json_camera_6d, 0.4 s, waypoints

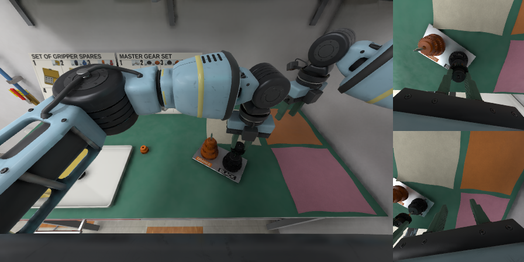R 319 -60 466, 0 66 75, 94 -26 23, 53. L 140 45 426, 0 66 75, 98 13 -12, 28. Base. Head 0 49. Camera 1313, 0 -66 -75
{"right": {"position": [0.319, -0.060, 0.466], "rotation": [-0.344, -0.704, 0.621, 0.939, -0.260, 0.226], "gripper": 0.053}, "left": {"position": [0.140, 0.045, 0.426], "rotation": [0.176, -0.737, 0.652, 0.984, 0.130, -0.119], "gripper": 0.028}, "base": [0.000, 0.000, 0.000], "head": [0.001, 0.848]}

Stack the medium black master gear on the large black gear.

{"right": {"position": [0.319, -0.060, 0.466], "rotation": [-0.344, -0.704, 0.621, 0.939, -0.259, 0.226], "gripper": 0.053}, "left": {"position": [0.140, 0.051, 0.434], "rotation": [0.176, -0.738, 0.652, 0.984, 0.130, -0.118], "gripper": 0.000}, "base": [0.000, 0.000, 0.000], "head": [0.000, 0.848]}
